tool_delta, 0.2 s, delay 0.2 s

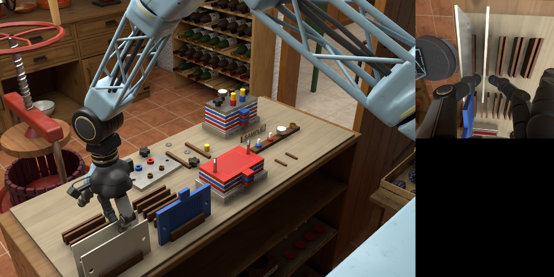R -229 691 769, 4 100 -4, -68 5 73, 15, tips 0 -20 175, 30 122 159, 0 18 178, -30 123 159. Base. Camera 810, 0 51 86, 100 1 0

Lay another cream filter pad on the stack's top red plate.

R500500500500500500492t500504500i500502498m500495500r500502498 B500500500
